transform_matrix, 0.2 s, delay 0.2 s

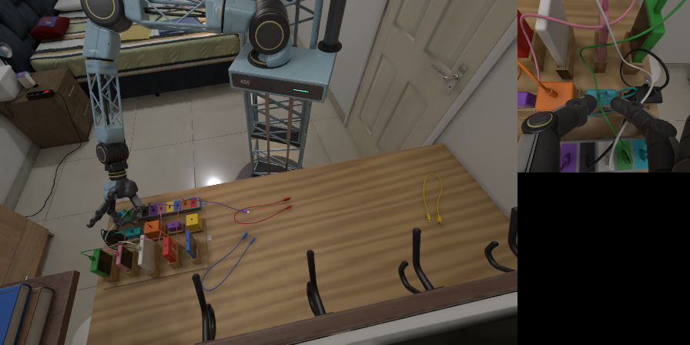R 676 -410 127, 59 22 -77, 42 -91 6, 19, tips 0 -22 176, 30 124 158, 0 20 178, -30 125 156. Camera 904 252 1016, -54 -21 -81, -31 95 -4
matrix: 0.687 0.419 0.593 0.676 0.360 -0.906 0.222 -0.410 0.631 0.061 -0.774 0.127; gripper: 0.019; thumb: 0.000 -0.022 0.176; index: 0.030 0.124 0.158; middle: 0.000 0.020 0.178; ring: -0.030 0.125 0.156

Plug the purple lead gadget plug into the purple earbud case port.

matrix: 0.688 0.418 0.593 0.692 0.360 -0.906 0.221 -0.404 0.630 0.062 -0.774 0.105; index: 0.030 0.125 0.157; ring: -0.030 0.125 0.157
